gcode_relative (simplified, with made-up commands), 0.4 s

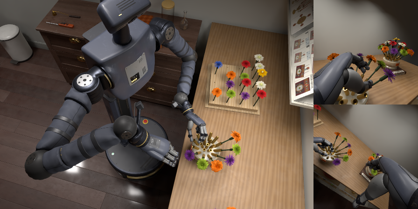R 442 -221 1240, 0 -1 -100, 87 49 0, 96, tips 15 -12 123, 21 106 124, 4 106 125, -13 107 122, -28 104 102. L 472 20 992, 49 -65 -58, -87 -28 -41, 28, tips 15 -25 124, 23 -68 125, 6 -68 125, -10 -40 66, -22 -39 59. Base. Camera 650 -461 2076, -36 40 -84, 75 66 -1

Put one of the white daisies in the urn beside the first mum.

T2 G91 G1 X6.9 Y103.4 Z17.4 A-8.8 B-1.1 C7.8 S28.2
